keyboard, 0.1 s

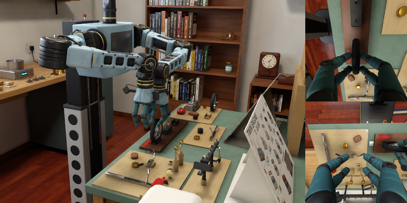R -21 403 1055, 0 100 0, 41 0 91, 32, tips 19 -24 131, 19 24 131, -19 24 131, -19 -24 131. L 27 460 1209, -1 100 0, 91 1 -42, 17, tips 19 16 130, 19 -17 131, -19 -17 131, -19 16 131. Base. Camera 1370, 1 29 96, 100 -2 0

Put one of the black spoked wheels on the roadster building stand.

L> r4 z11 thumb 0 1 0 index 0 -1 0 middle 0 -1 0 ring 0 1 0
